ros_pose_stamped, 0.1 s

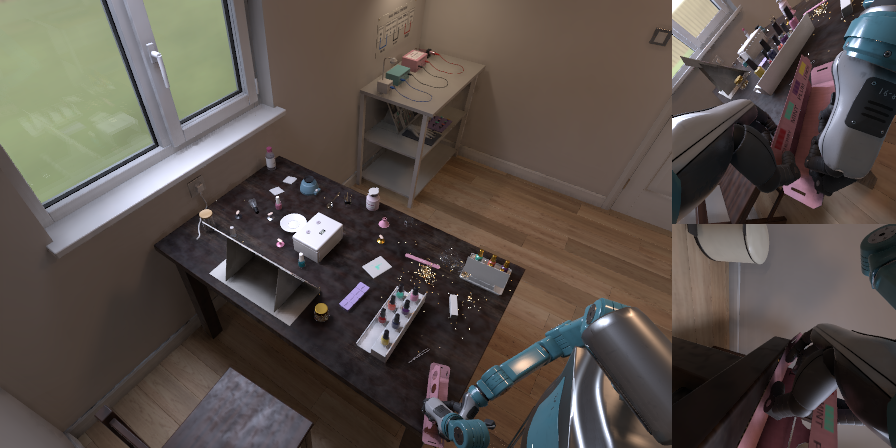R 369 -5 753, 76 14 -63, -18 98 0, 22, tips 17 21 106, 17 73 108, 6 43 74. L 381 22 800, 1 0 -100, -83 56 -1, 7, tips 17 -31 107, 18 -62 108, 6 -44 74. Base. Camera 454 541 2058, 31 -64 -71, -90 -44 0
right_pose: {position: {x: 0.3692, y: -0.0055, z: 0.7529}, orientation: {x: -0.081, y: 0.899, z: 0.038, w: 0.428}}
right_gripper: {position: 0.0216}
right_thumb: {thumb_x: 0.0166, thumb_y: 0.0214, thumb_z: 0.1058}
right_index: {index_x: 0.0166, index_y: 0.0726, index_z: 0.1076}
right_middle: {middle_x: 0.0062, middle_y: 0.0435, middle_z: 0.0740}
left_pose: {position: {x: 0.3810, y: 0.0220, z: 0.7998}, orientation: {x: -0.470, y: 0.882, z: -0.004, w: 0.002}}
left_gripper: {position: 0.0075}
left_thumb: {thumb_x: 0.0173, thumb_y: -0.0305, thumb_z: 0.1070}
left_index: {index_x: 0.0178, index_y: -0.0625, index_z: 0.1076}
left_middle: {middle_x: 0.0064, middle_y: -0.0435, middle_z: 0.0744}
base: {forward: 0.0000, left: 0.0000, turn_left: 0.000}

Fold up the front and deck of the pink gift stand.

right_pose: {position: {x: 0.3675, y: -0.0073, z: 0.7417}, orientation: {x: -0.080, y: 0.903, z: 0.035, w: 0.422}}
right_gripper: {position: 0.0227}
right_thumb: {thumb_x: 0.0256, thumb_y: 0.0205, thumb_z: 0.1069}
right_index: {index_x: 0.0166, index_y: 0.0734, index_z: 0.1085}
right_middle: {middle_x: 0.0062, middle_y: 0.0434, middle_z: 0.0741}
left_pose: {position: {x: 0.3791, y: 0.0207, z: 0.7889}, orientation: {x: -0.470, y: 0.881, z: -0.044, w: 0.022}}
left_gripper: {position: 0.0068}
left_thumb: {thumb_x: 0.0164, thumb_y: -0.0309, thumb_z: 0.1072}
left_index: {index_x: 0.0175, index_y: -0.0626, index_z: 0.1075}
left_middle: {middle_x: 0.0063, middle_y: -0.0436, middle_z: 0.0746}
base: {forward: 0.0000, left: -0.0002, turn_left: 0.000}
